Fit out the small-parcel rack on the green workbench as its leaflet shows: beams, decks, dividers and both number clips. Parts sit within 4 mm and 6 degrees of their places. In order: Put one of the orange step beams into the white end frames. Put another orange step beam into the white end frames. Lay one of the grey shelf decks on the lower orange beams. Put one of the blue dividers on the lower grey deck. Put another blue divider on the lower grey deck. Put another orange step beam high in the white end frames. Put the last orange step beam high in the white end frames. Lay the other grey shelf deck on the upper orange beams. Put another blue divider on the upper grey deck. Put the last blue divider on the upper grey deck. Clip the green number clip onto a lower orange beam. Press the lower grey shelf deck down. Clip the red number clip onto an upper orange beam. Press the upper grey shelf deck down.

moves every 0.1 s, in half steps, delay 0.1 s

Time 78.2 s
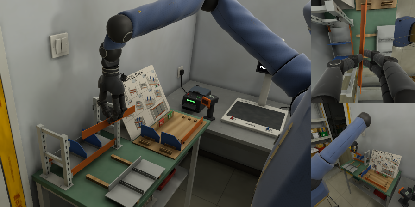C526 R461633484500600501580500440000t500489676i515508677m485508677e554520540

R449506516e472516480
R464504513
R474502504
R483500494
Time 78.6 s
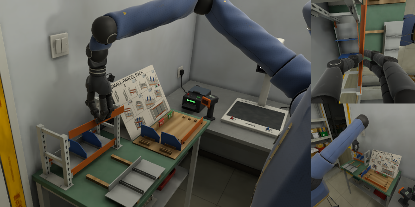C526 R451635487500600500580500440000t500489676i515508677m485508677e548523534

R490498489
R497498489
hold
hold
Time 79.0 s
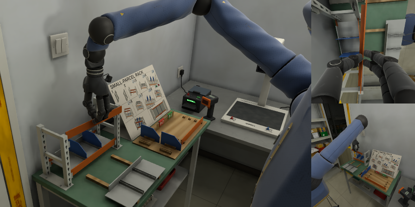C526 R449635486500600501580501440000t500489676i515508677m485508677e546523533

R499498496
R496498499500496500500
R493500502500492500500
R493502504498490500500
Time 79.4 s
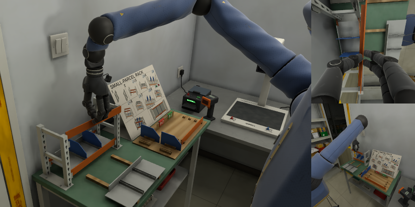C526 R448636487500600501582501442000t500489676i515508677m485508677e545524532

R493502504498490500500
R491500504500490500500
R491500502502490500500
R492500500502492500500
